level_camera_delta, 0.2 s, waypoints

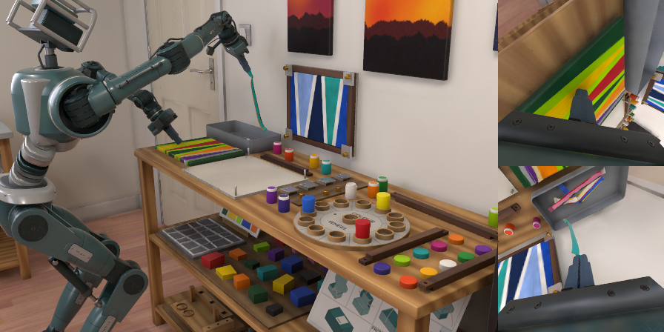R -15 232 1999, 40 83 39, -44 -20 87, 1. L -288 510 2029, 62 77 -16, 75 -64 -18, 0. Base. Camera 541, -1 29 96, 100 3 0

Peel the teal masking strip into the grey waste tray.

R501549503494500506499 L500504500500500501500 B500500500
